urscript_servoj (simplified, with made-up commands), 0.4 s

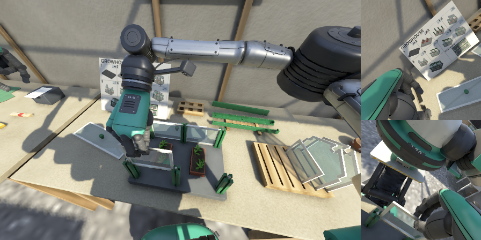R joints 110 16 -92 94 142 -88 -88, 316 60 236, -4 2 -100, -97 25 4, 0, tips 15 40 124, 24 54 125, 6 54 125, -10 43 56, -22 42 51. L joints 66 69 -21 87 82 -92 -11, 520 441 318, 0 0 -100, -94 34 0, 19, tips 15 -23 124, 15 -70 125, 7 -44 74, -10 -40 66, -21 -39 59. Torso joints 237. Base. Head -6 37. Camera 144 -8 492, 71 -8 -70, -10 -100 1
right: servoj([1.9269, 0.2709, -1.6119, 1.6323, 2.4759, -1.5406, -1.5427])
right: rq_move(255)
right: set_thumb([0.015, 0.040, 0.124])
right: set_index([0.024, 0.054, 0.125])
right: set_middle([0.006, 0.054, 0.125])
right: set_ring([-0.010, 0.043, 0.056])
right: set_little([-0.022, 0.042, 0.051])
left: servoj([1.1498, 1.1997, -0.3590, 1.5218, 1.4356, -1.5980, -0.1955])
left: rq_move(205)
left: set_thumb([0.015, -0.023, 0.124])
left: set_index([0.015, -0.070, 0.125])
left: set_middle([0.007, -0.044, 0.074])
left: set_ring([-0.010, -0.040, 0.066])
left: set_little([-0.021, -0.039, 0.059])
set_torso([0.237])
set_base([0.000, 0.000, 0.0000])
set_head([-0.0995, 0.6408])

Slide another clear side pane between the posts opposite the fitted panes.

right: servoj([1.8705, 0.2883, -1.6347, 1.6639, 2.4160, -1.4947, -1.5661])
right: set_thumb([0.017, 0.060, 0.116])
right: set_index([0.022, 0.044, 0.120])
right: set_middle([0.005, 0.044, 0.121])
right: set_ring([-0.011, 0.043, 0.056])
right: set_little([-0.021, 0.041, 0.051])
left: set_little([-0.020, -0.039, 0.059])
set_base([0.000, 0.000, 0.0002])
set_head([-0.0974, 0.6408])
